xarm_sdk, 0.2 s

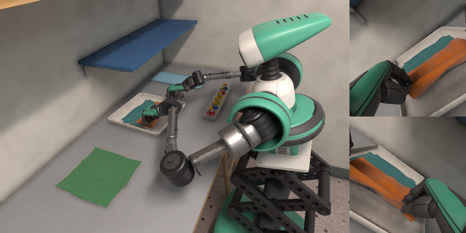R 599 -123 50, 26 11 -96, 96 5 26, 0, tips 15 39 126, 22 54 127, 4 53 128, -12 47 121, -28 49 109. L 600 70 53, 28 -11 -95, -96 8 -28, 0, tips 15 -52 119, 23 -59 126, 4 -57 125, -12 -51 122, -28 -54 109. Base. Camera -2 900 760, 41 -72 -56, -88 -46 -5
right.set_servo_cartesian([599.3, -122.7, 50.4, 164.6, -5.2, 94.5])
right.set_gripper_position(0)
right.move_thumb(15.0, 39.3, 126.3)
right.move_index(21.7, 54.4, 126.8)
right.move_middle(3.8, 52.5, 127.9)
right.move_ring(-12.1, 47.3, 121.2)
right.move_little(-27.6, 49.1, 109.5)
left.set_servo_cartesian([600.4, 70.4, 52.6, -163.4, -5.0, -96.2])
left.set_gripper_position(0)
left.move_thumb(15.4, -52.3, 118.9)
left.move_index(22.8, -58.6, 125.5)
left.move_middle(4.3, -56.6, 125.1)
left.move_ring(-12.3, -51.1, 121.9)
left.move_little(-28.1, -54.0, 109.4)
base.move(0.0, 0.0, 0.0)

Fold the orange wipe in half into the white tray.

right.set_servo_cartesian([611.3, -123.3, 69.2, 162.4, -4.9, 95.2])
right.set_gripper_position(3)
right.move_thumb(16.7, 64.6, 117.4)
right.move_index(19.9, 39.6, 121.1)
right.move_middle(4.7, 41.9, 122.3)
right.move_ring(-12.0, 47.6, 121.1)
right.move_little(-27.5, 49.1, 109.5)
left.set_servo_cartesian([612.4, 69.7, 72.3, -161.2, -4.9, -96.4])
left.move_thumb(22.4, -85.6, 92.5)
left.move_index(18.8, -28.7, 109.5)
left.move_middle(4.7, -41.8, 117.8)
left.move_ring(-12.3, -51.0, 122.0)
left.move_little(-27.9, -54.8, 109.4)
base.move(-0.1, 0.1, 0.0)
